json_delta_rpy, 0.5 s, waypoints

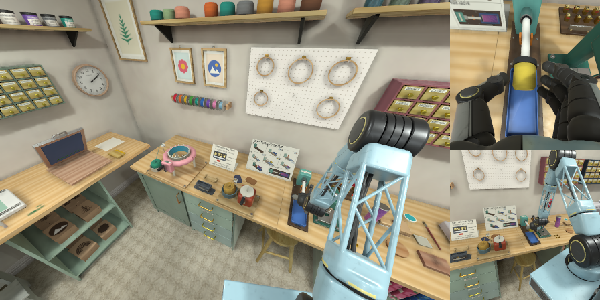R 692 -235 119, 67 -23 -71, -33 -95 0, 64, tips 0 -45 176, 30 41 178, 0 43 178, -30 40 178. Base. Camera 27 213 967, 80 9 -59, 12 -99 0

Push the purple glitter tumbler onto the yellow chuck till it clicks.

{"arm": {"position": {"x": -71.8, "y": 11.7, "z": 40.0}, "rotation": {"roll": -1.0, "pitch": 12.2, "yaw": 12.8}, "grip": 0.54, "thumb": {"thumb_x": 0.0, "thumb_y": -9.6, "thumb_z": 0.2}, "index": {"index_x": 0.0, "index_y": 10.0, "index_z": 0.0}, "middle": {"middle_x": 0.0, "middle_y": 9.0, "middle_z": 0.0}, "ring": {"ring_x": 0.0, "ring_y": 12.0, "ring_z": 0.0}}, "base": {"forward": 0.1, "left": 0.0, "turn_left": 0.0}}
